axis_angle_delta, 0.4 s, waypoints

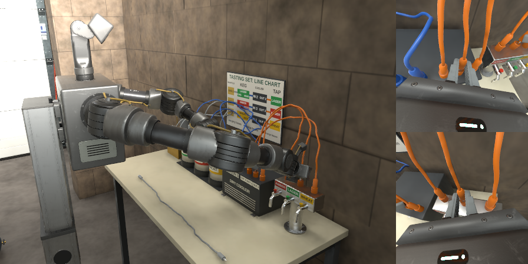R 759 -352 243, 74 41 -53, 49 -87 0, 15. L 692 -146 212, 82 -22 -53, -26 -97 0, 15. Base. Camera -73 -1210 785, 40 86 -30, 90 -43 -2

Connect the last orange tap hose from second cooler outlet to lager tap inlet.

right position: 0.0 0.0 -0.5; rotation: 0.01 0.99 0.14 0.1; gripper: 0.6
left position: 0.0 -0.1 -0.4; rotation: -0.27 0.84 -0.47 0.4; gripper: 0.0
base: 0.0 0.0 0.0
